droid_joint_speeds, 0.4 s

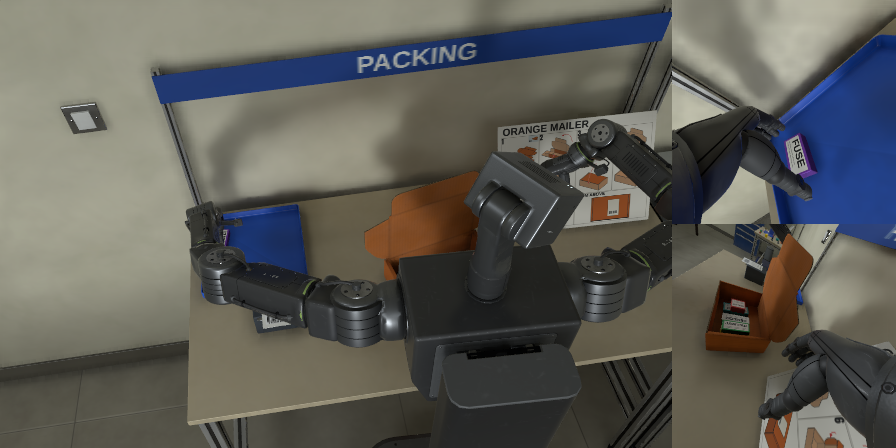R joints 68 66 -67 88 117 -77 -50, 485 -299 195, -20 7 -98, 33 94 0, 70, tips 12 -2 105, 18 80 105, 3 81 106, -10 81 103, -23 80 90. L joints 68 61 -91 51 101 -30 -10, 593 539 54, 1 0 -100, -100 -9 -1, 78, tips 13 7 104, 18 -85 106, 4 -83 105, -10 -86 102, -23 -85 87. Torso joints 766. Base. Camera -503 255 1327, 65 -2 -76, -9 -99 -5

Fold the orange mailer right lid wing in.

[0.00, 0.00, 0.00, 0.00, 0.00, 0.00, 0.00, 0.13, 0.000, 0.000, 0.000, 0.000, 0.000, 0.000, 0.000, 0.000, 0.000, 0.000, 0.000, 0.000, 0.000, 0.000, 0.000, -0.01, -0.05, 0.05, -0.10, 0.08, -0.05, -0.14, 0.02, 0.000, 0.000, 0.000, 0.000, 0.000, 0.000, 0.000, -0.003, 0.001, 0.000, 0.000, 0.000, 0.000, 0.000, 0.000, 0.000, 0.000, 0.000, 0.000]
